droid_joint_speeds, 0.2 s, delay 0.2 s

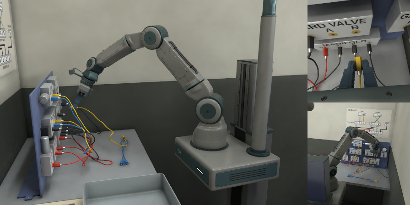R joints 39 35 -6 84 32 41 -57, 591 -399 215, 50 -5 -87, -11 -99 0, 14. Torso joints 520. Base. Camera 648 1034 555, -30 -92 -23, -95 31 -1

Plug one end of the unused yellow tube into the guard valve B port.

[-0.01, 0.02, 0.00, -0.02, -0.01, 0.01, 0.01, 1.00, 0.000, 0.000, 0.000, 0.00]
